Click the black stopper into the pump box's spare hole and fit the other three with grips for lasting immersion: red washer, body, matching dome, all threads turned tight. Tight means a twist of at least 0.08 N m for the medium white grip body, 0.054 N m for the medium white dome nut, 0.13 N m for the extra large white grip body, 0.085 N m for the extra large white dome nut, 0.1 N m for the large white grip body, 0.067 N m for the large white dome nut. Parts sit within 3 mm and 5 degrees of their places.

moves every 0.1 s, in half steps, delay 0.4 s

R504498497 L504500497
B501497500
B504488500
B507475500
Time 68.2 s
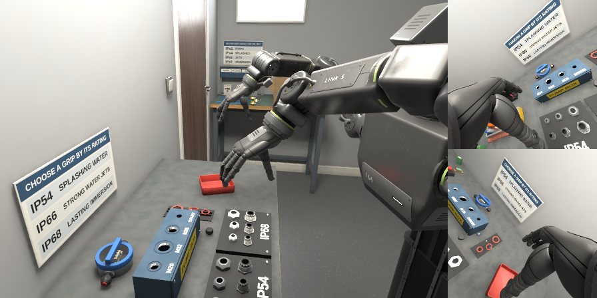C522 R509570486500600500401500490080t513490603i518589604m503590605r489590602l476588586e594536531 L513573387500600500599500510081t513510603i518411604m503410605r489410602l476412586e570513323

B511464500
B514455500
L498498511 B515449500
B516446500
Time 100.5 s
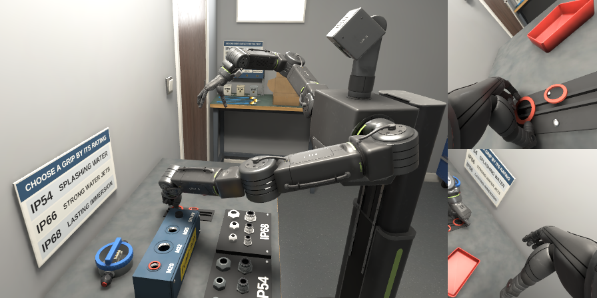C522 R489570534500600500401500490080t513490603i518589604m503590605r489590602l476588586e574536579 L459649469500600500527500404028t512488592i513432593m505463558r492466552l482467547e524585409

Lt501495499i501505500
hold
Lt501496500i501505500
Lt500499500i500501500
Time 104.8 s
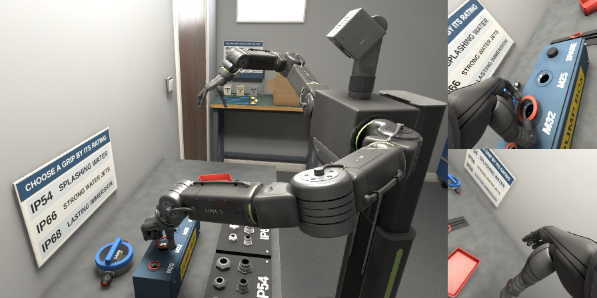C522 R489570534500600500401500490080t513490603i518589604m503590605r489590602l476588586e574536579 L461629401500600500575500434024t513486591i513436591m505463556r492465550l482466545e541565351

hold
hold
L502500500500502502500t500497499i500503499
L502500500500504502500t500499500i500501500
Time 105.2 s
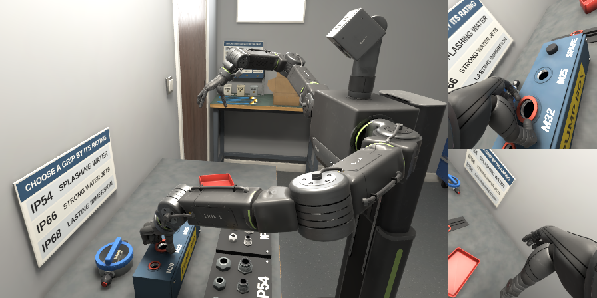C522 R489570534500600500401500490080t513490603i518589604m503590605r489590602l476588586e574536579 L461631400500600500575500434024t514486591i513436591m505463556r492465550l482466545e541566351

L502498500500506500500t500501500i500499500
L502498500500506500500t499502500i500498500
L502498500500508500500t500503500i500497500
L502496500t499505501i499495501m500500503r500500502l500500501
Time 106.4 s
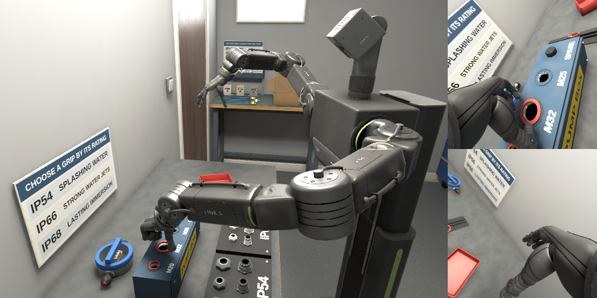C522 R489570534500600500401500490080t513490603i518589604m503590605r489590602l476588586e574536579 L461628401499600498574500433032t513492592i513431592m505463561r492467553l482467548e541564351

L525504624491478506500
L525512624491478506500e449494587
L527518623493480505500e449502597
L526522621493480505500
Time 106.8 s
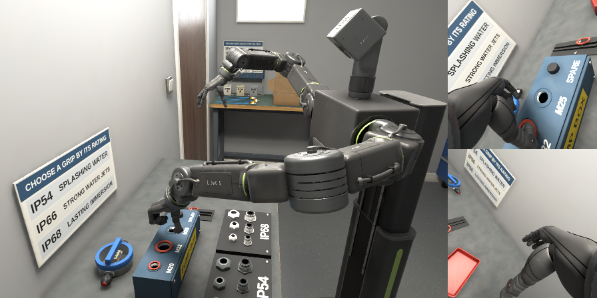C522 R489570534500600500401500490080t513490603i518589604m503590605r489590602l476588586e574536579 L464623416497600492583498444032t513492592i513430592m505463562r492467555l482467550e535555359

L526526621493478505500
L524530620491478506500
L524534618491478506500e471532627
L523538614491480506500e481536628
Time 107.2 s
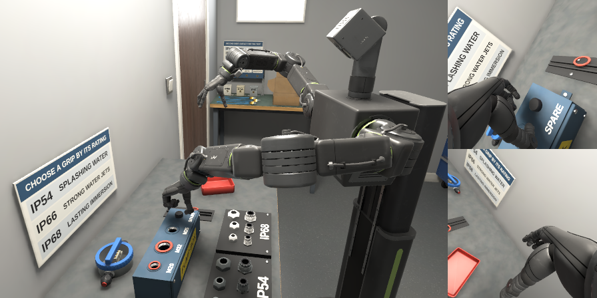C522 R489570534500600500401500490080t513490603i518589604m503590605r489590602l476588586e574536579 L467625434495599486589498454032t513492592i513430592m505463562r491466555l482467550e529554370

Re498498498 L522542600491480506500e491554616
L519542582491480506500e500574598
L514538552491478506500e506574576
L509530529493480505500e508562555
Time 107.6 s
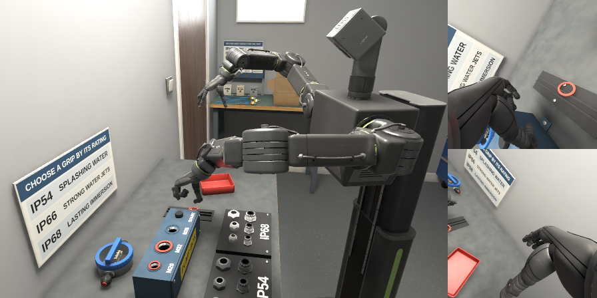C522 R489570534500600500401500490080t513490603i518589604m503590605r489590602l476588586e574536579 L471631456495598480594498466032t513492592i513430592m505463562r491466555l482467550e522559391

L506518511495486505500e508540531
hold
hold
hold
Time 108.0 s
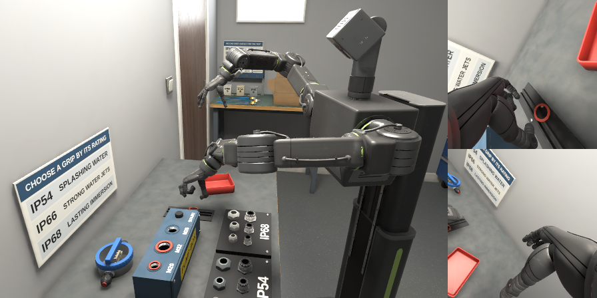C522 R489570534500600500401500490080t513490603i518589604m503590605r489590602l476588586e574535579 L474639472495596473598499480032t513492592i513430592m505463562r491466555l482467550e521572411

hold
hold
hold
L501500496
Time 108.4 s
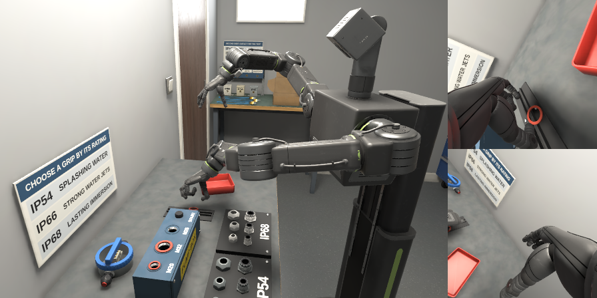C522 R489570534500600500401500490080t513490603i518589604m503590605r489590602l476588586e574536579 L474641473495595471599500485032t513492592i513430592m505463562r491466555l482467550e522574412

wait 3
L501512496t500497499i500502499e502520502
L501526492t500495499i500504499e506538497
L502536487e509550492
L502536487e510550490
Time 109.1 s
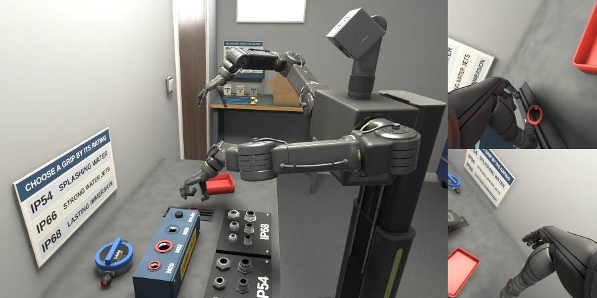C522 R489570534500600500401500490080t513490603i518589604m503590605r489590602l476588586e574536579 L474641472495595471599500484032t513492592i513430592m505463562r491466555l482467550e522574412

L502530487t500496499i500504499m500500498r500500498l500500498e511544492
L501522492t500499500i500501500m499500500r501500500l501500500e509534494
L501512494t500497499i500503499m500500498r500500499l501500499
L502506498500500500500t501501500i500499500m500500501r500500501l500500501
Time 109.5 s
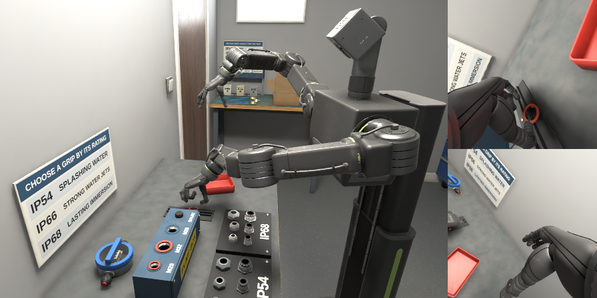C522 R489570534500600500401500490080t513490603i518589604m503590605r489590602l476588586e574536579 L474645472495595471599500484027t513488591i513433591m505463562r491466555l482467550e523579411

Ll500500501
hold
Lt500501500
Lt500498500i500502500
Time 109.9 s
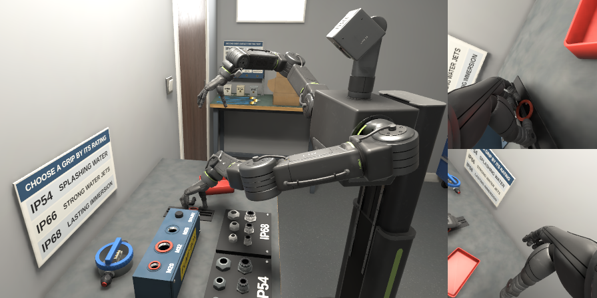C522 R489570534500600500401500490080t513490603i518589604m503590605r489590602l476588586e574536579 L474649470495595471599500484023t513485590i513436591m505463562r492466555l482467549e524585410

Lt500496500i500504500
hold
Lt500497500i500504500
Lt500498500i500504500
L502498498t500501500i500501500
L502496498t500500499i500502500m500500498r500500498l500500498
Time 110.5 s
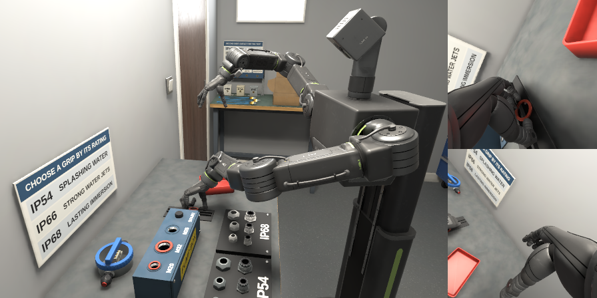C522 R489570534500600500401500490080t513490603i518589604m503590605r489590602l476588586e574536579 L474650470495595471599500484022t514485590i514437591m505463562r492466555l482467550e524586410

L502482500504500499500t500497499i500503499m500500497e501502494
L502464498506500499500r500500497
L499442484510500498500t500498500m500500497l501500498
L495428462510500498500r500500498e484444448
L490422435512500498500m500500498r500499498l500499498e483412422
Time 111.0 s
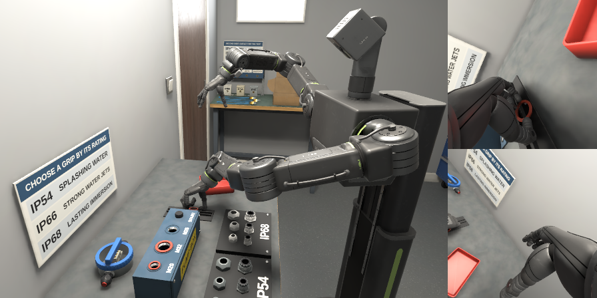C522 R489570534500600500401500490080t513490603i518589604m503590605r489590602l476588586e574536579 L474649470495595471599500484019t514484590i514440591m505463562r492466555l482467550e524586410

L485420409512498498500e489392408
L482426391514498497500e503400394
L482432381514498497500e516424387
L481444375514498497500t500498499i501504499e528452387
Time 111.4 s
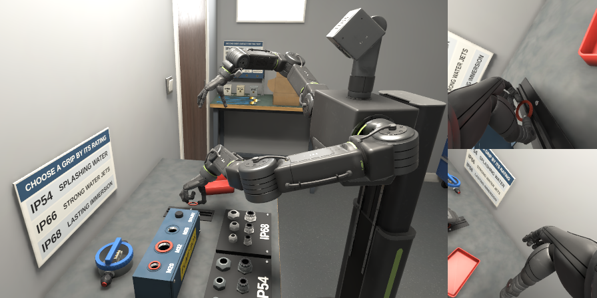C522 R489570534500600500401500490080t513490603i518589604m503590605r489590602l476588586e574536579 L473641468496597475599500484018t514482590i514440591m505463558r492466552l482467547e523582404

L479454374514498497500t500497499m500500499e537472390
L478468372514498497500r500500499e545496390
L479482374512498498500l500500499
L485500395512498498500
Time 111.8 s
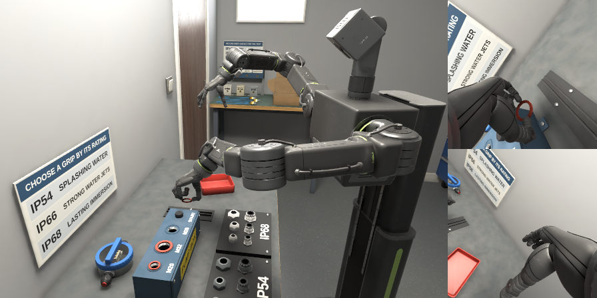C522 R489570534500600500401500490080t513490603i518589604m503590605r489590602l476588586e574536579 L470629451497598483599500485018t514482591i514440591m505463557r492465551l482466546e522565386

L490516423512500498500
L493528452512500498500
L497532474512498498500t500498499
L500524488
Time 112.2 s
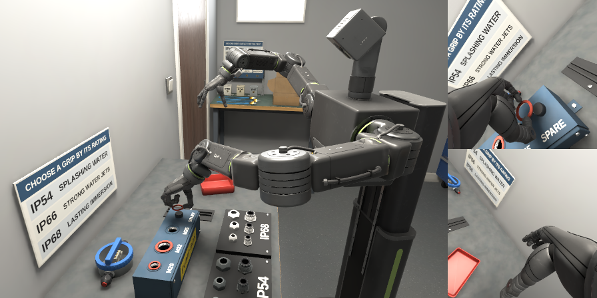C522 R489570534500600500401500490080t513490603i518589604m503590605r489590602l476588586e574536579 L466622430499600491599500486018t514482591i514440591m505463556r492465550l482466546e530563367

Ll501500501
L502502498502500500500m500500501r500500501
hold
hold
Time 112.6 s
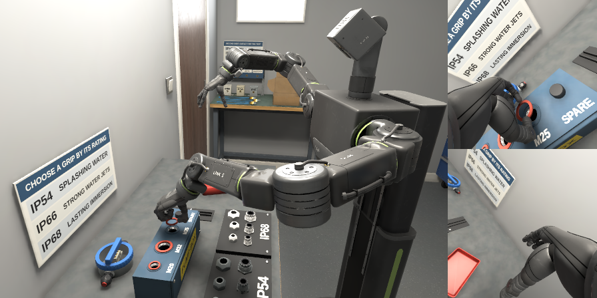C522 R489570534500600500401500490080t513490603i518589604m503590605r489590602l476588586e574536579 L464626419500600498599500486018t514482591i514440591m505463556r492465550l482466545e535566359

L504504497
L504510499500500502500
L504514499
L504512499
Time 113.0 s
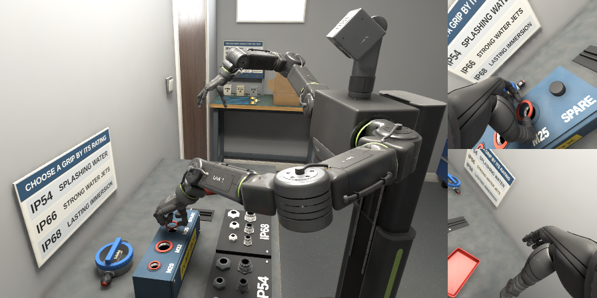C522 R489570534500600500401500490080t513490603i518589604m503590605r489590602l476588586e574536579 L464628419501600500599499487018t514482591i514440591m505463557r492465551l482466546e535567359

L502510500
L502508500
L502506500
hold
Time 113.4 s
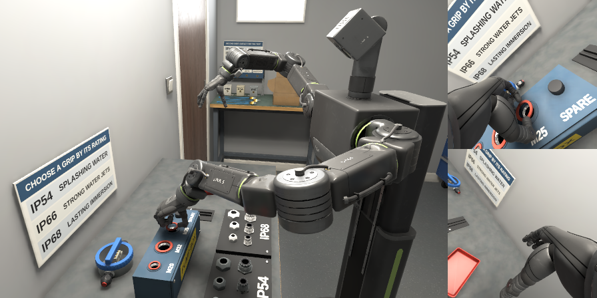C522 R489570534500600500401500490080t513490603i518589604m503590605r489590602l476588586e574536579 L464630419500600500599500487018t514482591i514440591m505463557r492465551l482466546e535569358

hold
hold
L502498498500502500500i500503500
L502498498500504500500t500499500i500501500
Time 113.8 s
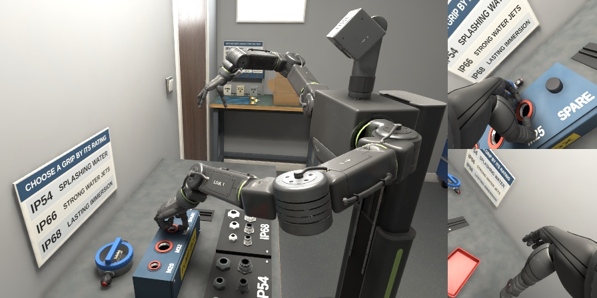C522 R489570534500600500401500490080t513490603i518589604m503590605r489590602l476588586e574536579 L464631419500600500599500487018t514482591i514440591m505463557r492465551l482466546e535569359

L502498498500506500500t500501500i500499500
L504498497500508500500t500502500
L504498497500508500500t500503500i500497500
L502496498500506500500t499504500i499496500m500500502r500500502l500500501
L502486500500504500500i499496500m500500503
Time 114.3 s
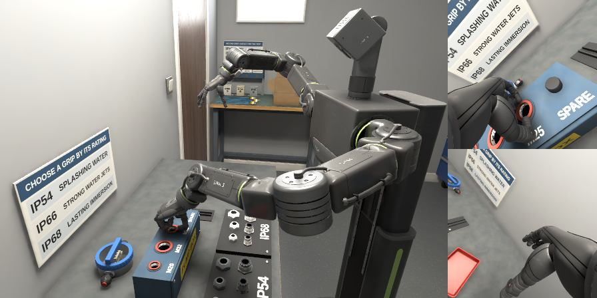C522 R489570534500600500401500490080t513490603i518589604m503590605r489590602l476588586e574536579 L464631419500600500599500486018t514482591i514440592m505463557r492465551l482466546e535569359

L502472500m500500504r500500503l500500502
L504464499m500500503e500476498
L504462499m500500502
L502472500r500500501l500500501
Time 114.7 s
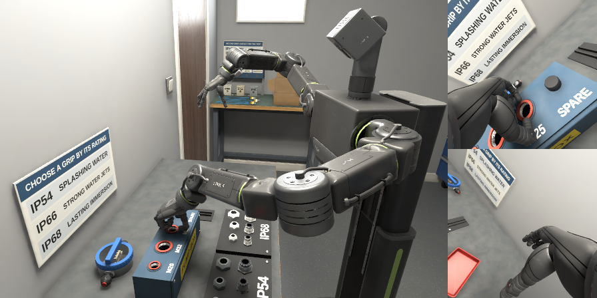C522 R489570534500600500401500490080t513490603i518589604m503590605r489590602l476588586e574536579 L464631419500600500598500481022t514485591i514437592m505463558r492465551l482466546e536569358

Ll500500501
hold
Lr500501501
hold
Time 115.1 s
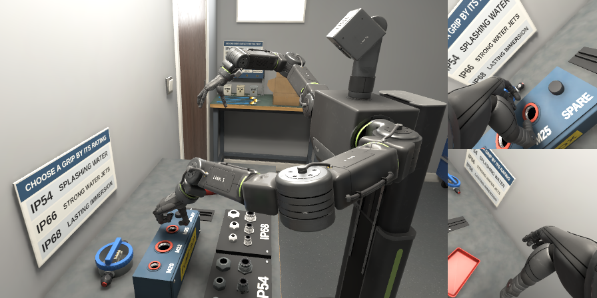C522 R489570534500600500401500490080t513490603i518589604m503590605r489590602l476588586e574536579 L464626419500600500598500480025t513487591i513435592m505464562r492465554l482466548e536566358

Ll500501501
Lt501501503i499497504
Lt502507510i499490511
Lt501516513i499482512
Lt500520510i501481508
Lt501516504
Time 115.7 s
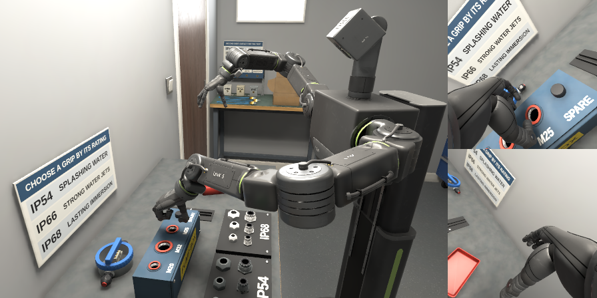C522 R489570534500600500401500490080t513490603i518589604m503590605r489590602l476588586e574536579 L464624419500600500598500480025t513487591i513435592m505464562r492466555l482467549e536565358

Lt499508500i501495500
Lt499504499
hold
L504498497500498500500t499495501i500502501
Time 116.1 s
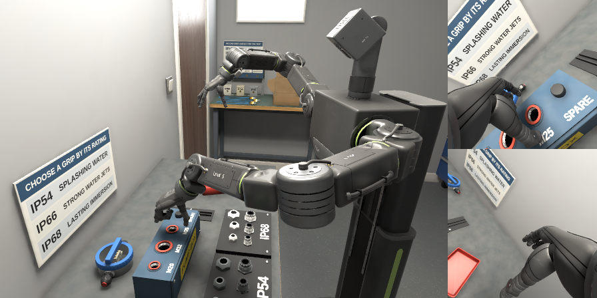C522 R489570534500600500401500490080t513490603i518589604m503590605r489590602l476588586e574536579 L464624419500600500598500480053t514504604i512414604m505464562r492466555l482467550e536565358

L504498497500490500500t499489501i499508501
L508496499500482502500i499511501
L518494501500476502500t500488500i500512500
L533494502500474500500t500490500
L564498506500474500500t500489500i500508499
L593502509500474500500t500488500i500511500
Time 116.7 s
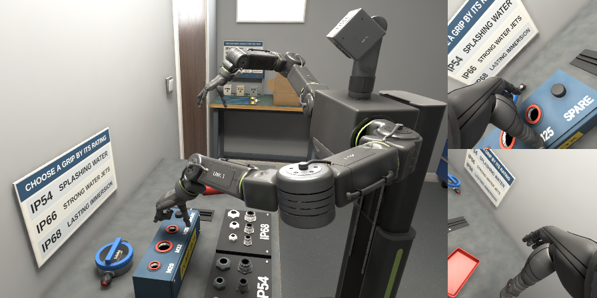C522 R489570534500600500401500490080t513490603i518589604m503590605r489590602l476588586e574536579 L465624419500600500599500484049t513503605i513417606m505464562r492466555l482467550e536565358

L616508511500474500500t500499500i500503500e512492486
Re498498498 L628514513500474500500t500496500i500506500m500500499r500500498l501500499e505470493
L633520514500474500500t500499500m500500501r499500500l501500500e495456507
L634524512500474498500i500505500r500500501e486454523
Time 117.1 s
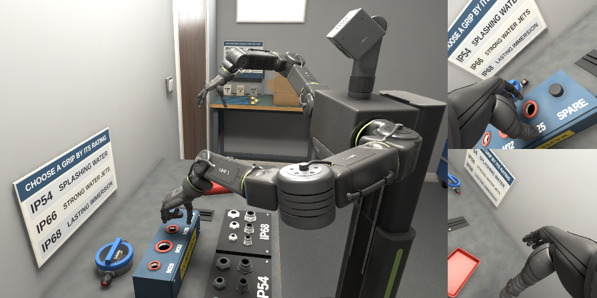C522 R489570534500600500401500490080t513490603i518589604m503590605r489590602l476588586e574536579 L472624420500600500600500499031t513490605i513429605m505464562r492466555l482467550e537566356

L632526512500474498500t500496500i500504500m500500501r500500501e473438544
L626530511499474496500t500496499i500505499m500500499e460414579
L607530509500474498500t500498500i500501500m500499500e455414600
L584528503498472498500t500497500i500503500m500500499e458426605
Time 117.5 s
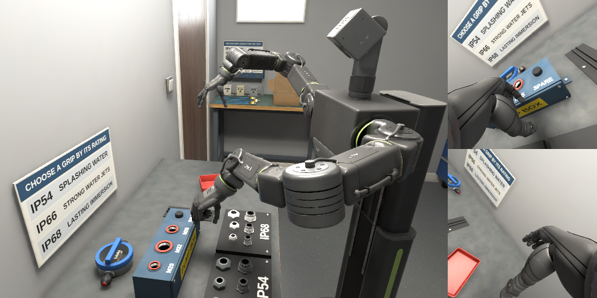C522 R490570534500600500401500490080t513490603i518589604m503590605r489590602l476588586e574536579 L493626423498600501599501515023t513486605i513436605m505464562r491467555l482467549e537560356

L553522498498472498500t499500500i500499500m500500501e469446595
L528516497498474498500t499500500e479466573
L512508498498482498500t500501500i500499500e488482543
L506504497e495492517
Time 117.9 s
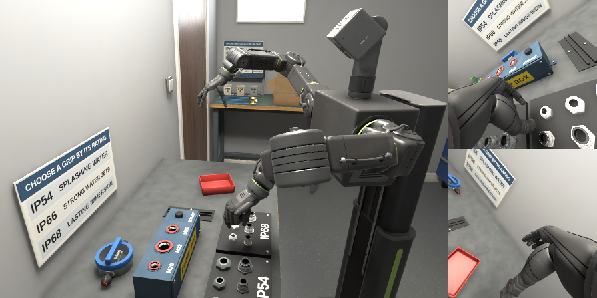C522 R489570534500600500401500490080t513490603i518589604m503590605r489590602l476588586e574536579 L512631425499600501596501528018t513482604i513440605m505463562r492467555l482467550e532550366

L504500497500496498500e499496506
hold
hold
L502514500t500498500i500502500e495500515
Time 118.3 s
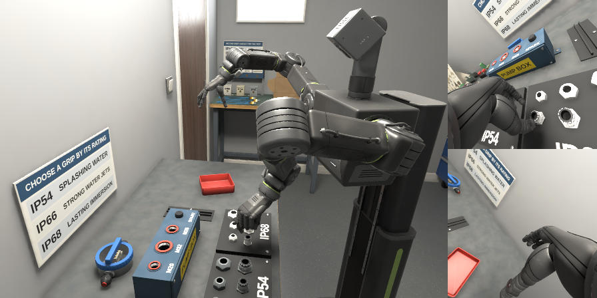C522 R489570534500600500401500490080t513490603i518589604m503590605r489590602l476588586e574536579 L519634425499600500591501542018t512482605i513439605m505464563r492467555l482467550e528543379

L502528500t500495499i500503499m500500499e489502530
L502538498t500498500i500501500e487510531
L502538500t500497500i500502500
L502532498t500495499i500504500m500500498r500500498l500500498
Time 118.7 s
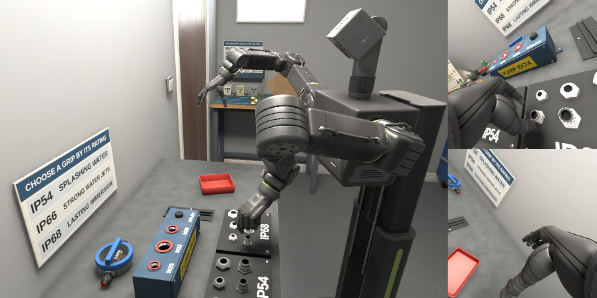C522 R489570534500600500401500490080t513490603i518589604m503590605r489590602l476588586e574536579 L519634425500600500590500544019t513483605i513439605m505464563r492467555l482467550e527542380

L504524497t500499500i500501500m500500501r500499500l499500500e494534491
L504514497t500502500i500499500m500500501l500500501e496522491
Lr500500501l500500501e499512492
hold
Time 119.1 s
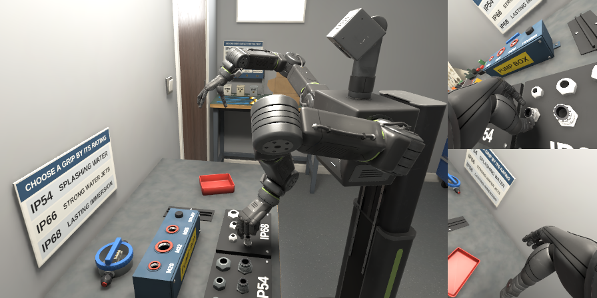C522 R489570534500600500401500490080t513490603i518589604m503590605r489590602l476588586e574536579 L519640425500600500590500544015t513480604i513441605m505464562r492467555l482467550e526544384

hold
hold
Lt500497500i500501500
Lt500495500i500504500
